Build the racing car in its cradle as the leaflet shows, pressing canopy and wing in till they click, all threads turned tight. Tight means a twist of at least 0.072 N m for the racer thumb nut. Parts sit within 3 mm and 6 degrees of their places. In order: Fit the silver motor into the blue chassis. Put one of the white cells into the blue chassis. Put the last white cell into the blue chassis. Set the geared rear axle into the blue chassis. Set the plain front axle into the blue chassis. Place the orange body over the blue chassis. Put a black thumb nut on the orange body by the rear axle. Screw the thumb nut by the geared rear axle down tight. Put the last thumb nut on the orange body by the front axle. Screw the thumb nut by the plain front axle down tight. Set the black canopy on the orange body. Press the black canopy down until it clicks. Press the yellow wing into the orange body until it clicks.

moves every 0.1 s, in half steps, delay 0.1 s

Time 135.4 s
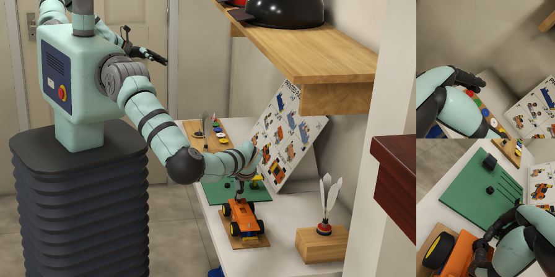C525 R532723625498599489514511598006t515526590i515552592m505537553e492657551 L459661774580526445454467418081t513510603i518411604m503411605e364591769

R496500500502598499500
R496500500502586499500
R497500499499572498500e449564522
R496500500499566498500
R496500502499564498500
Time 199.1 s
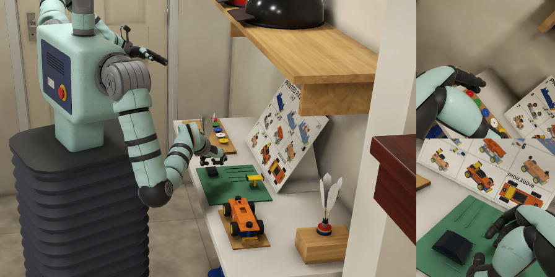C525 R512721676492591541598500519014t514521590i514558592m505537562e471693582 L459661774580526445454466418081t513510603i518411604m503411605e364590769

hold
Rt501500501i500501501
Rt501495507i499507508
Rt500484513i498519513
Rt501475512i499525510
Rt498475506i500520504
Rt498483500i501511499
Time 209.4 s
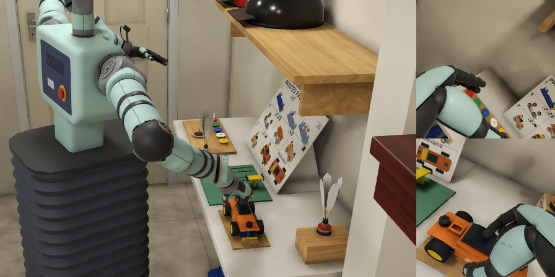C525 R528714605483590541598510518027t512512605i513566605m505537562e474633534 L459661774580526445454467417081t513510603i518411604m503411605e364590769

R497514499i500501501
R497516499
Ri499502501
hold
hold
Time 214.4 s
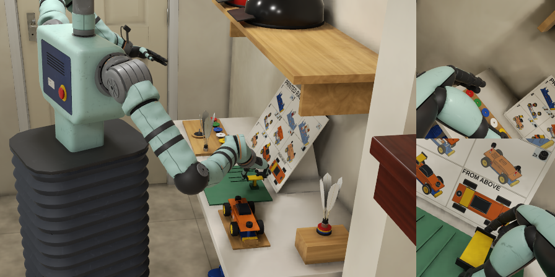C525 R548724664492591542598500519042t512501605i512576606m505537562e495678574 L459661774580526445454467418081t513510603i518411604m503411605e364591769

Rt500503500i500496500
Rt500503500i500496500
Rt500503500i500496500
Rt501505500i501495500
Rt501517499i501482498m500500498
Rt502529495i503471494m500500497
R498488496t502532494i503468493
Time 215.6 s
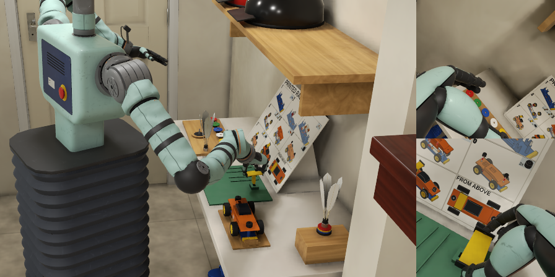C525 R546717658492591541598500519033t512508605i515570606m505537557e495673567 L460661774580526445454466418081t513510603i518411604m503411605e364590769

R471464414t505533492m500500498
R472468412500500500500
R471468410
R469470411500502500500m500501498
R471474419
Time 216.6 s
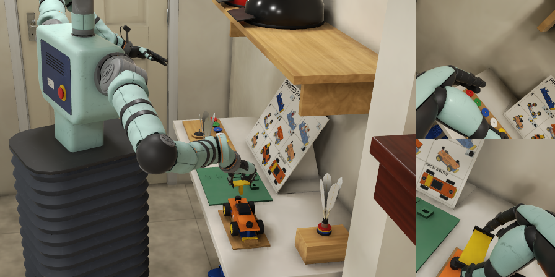C525 R532705618493591542599500517033t513508605i516570606m505538553e476642536 L459661774580526445454467417081t513510603i518411604m503411605e364590769

R499504498
hold
hold
hold
R502506499497502504500
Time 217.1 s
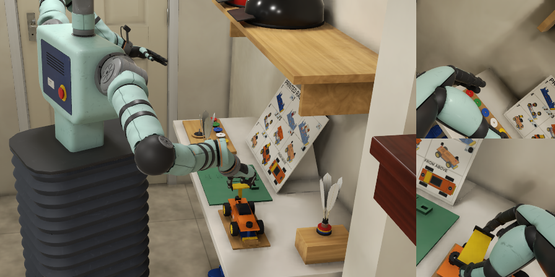C525 R532707618493591542599500517033t515508605i516570606m505538553e475643536 L459661774580526445454467417081t513510603i518411604m503411605e364590769

R504516498494504507500
R502516499496502506500
R499512498
R499508498
R499506498
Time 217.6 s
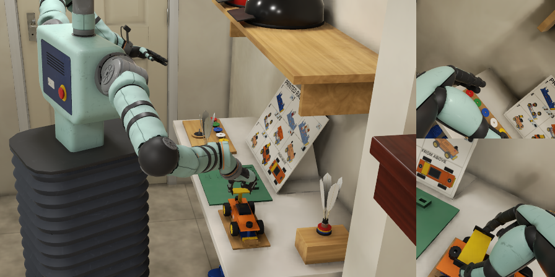C525 R533711617490591540599504515033t515508605i516570606m505538553e477644537 L460661774580526445454467417081t513510603i518411604m503411605e364590769

R498504501t504534492
R498500501
hold
hold
hold
hold
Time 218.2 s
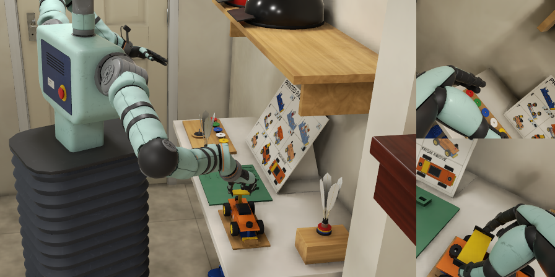C525 R533712617490591540599504515034t516508605i516569606m505538553e477645537 L459661774580526445454467417081t513510603i518411604m503411605e364590769

hold
R498496501
hold
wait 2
R499502498
R499506498500498500500
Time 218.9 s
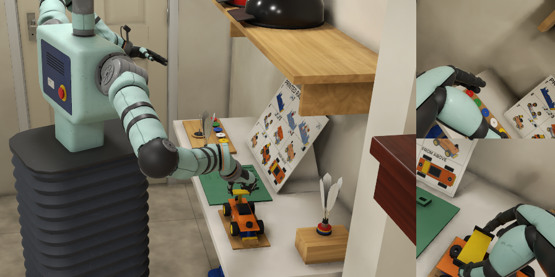C525 R533712617490591540599504515034t516508605i516569606m505538553e477645537 L459661774580526445454467417081t513510603i518411604m503411605e364590769

R499506498
R499506498
R499508498
R498510501
R498512501
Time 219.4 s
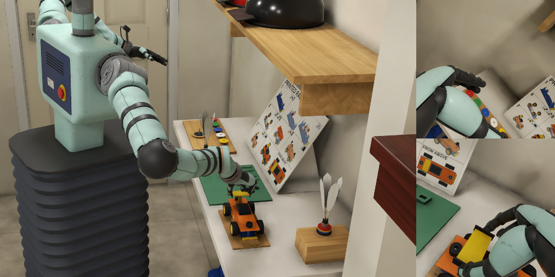C525 R533714617490591540599504516034t517507605i516569605m505538553e477646538 L459661774580526445454467417081t513510603i518411604m503411605e364590769

R499512498
R499512498499500503500
hold
R498506501
R498500501498500501500
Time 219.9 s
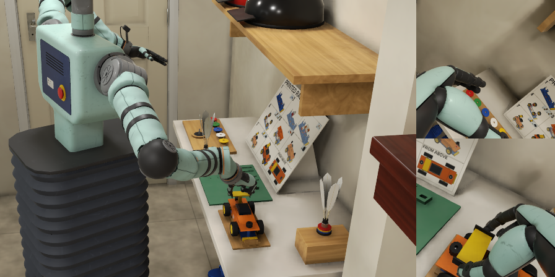C525 R533714617489591540599504517034t517507605i516569605m505538553e477646538 L459661774580526445454467417081t513510603i518411604m503411605e364590769

R498494501
R498492501
R498492501
R498490501
hold
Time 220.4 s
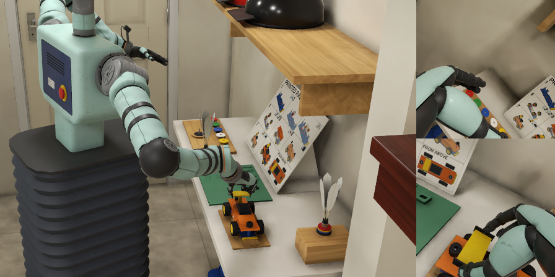C525 R533713617489591539598505517034t516507605i516569605m505538553e477645538 L460661774580526445454467417081t513510603i518411604m503411605e364590769

hold
hold
Rt501526496i500475495
R497498499t500509499i499491499
Rt500499500i501500500
Rt501499500i501501500
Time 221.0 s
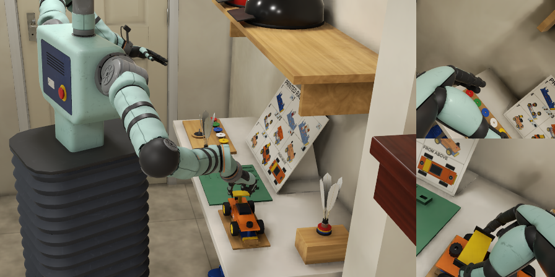C525 R533713617489591539598505517035t515506605i514570605m505538553e477645538 L460661774580526445454467417081t513510603i518411604m503411605e364590769

R497494499t501499500i501501500
R497490499t501499500i501502500
R497478499t500494499i500505500m500500501
R498464496t499491500i499511500m500499504
R491448486t498494500i498508500m500500505e503440488
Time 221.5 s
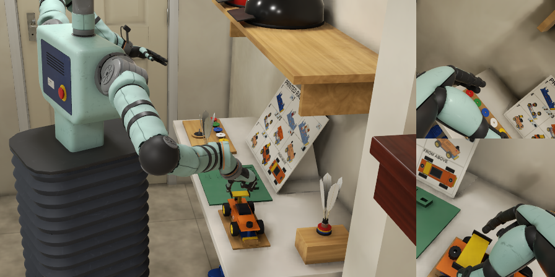C525 R532710617489591539599505517042t515502604i516575606m505538553e477643537 L459661774580526445454467417081t513510603i518411604m503411605e364590769

R483436477i498503500m500500505
R471432467i498499500m500500505
R461432459t499501500m500499504e440432475
R459440455m500499503e420462476
R464452457e417482479
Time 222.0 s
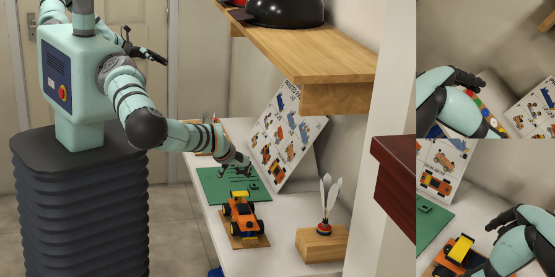C525 R526693609489591539599505517049t513497605i513581606m505537561e470625532 L460661774580526445454467418081t513510603i518411604m503411605e364590769

R473466466e431494486
R482476475e450500493
R491486486e472502498
Re494500501
hold
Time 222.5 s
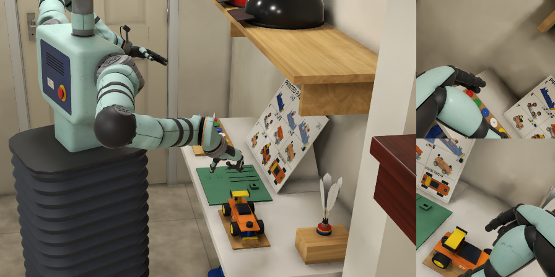C525 R520686602489591539599505517048t513498605i513581606m505536562e455623529 L459661774580526445454467417081t513510603i518411604m503411605e364590769

hold
hold
hold
hold
hold
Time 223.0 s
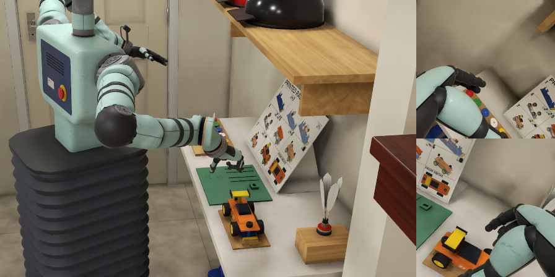C525 R520686602489591539598505517048t513498605i513581606m505536562e455623529 L459661774580526445454467417081t513510603i518411604m503411605e364590769

hold
hold
hold
hold
hold
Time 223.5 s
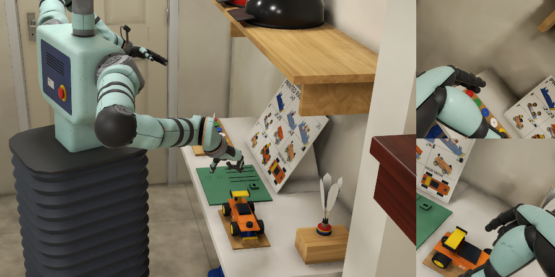C525 R520686602489591539598505517048t513498605i513581606m505536562e455623529 L459661774580526445454467417081t513510603i518411604m503411605e364590769

done
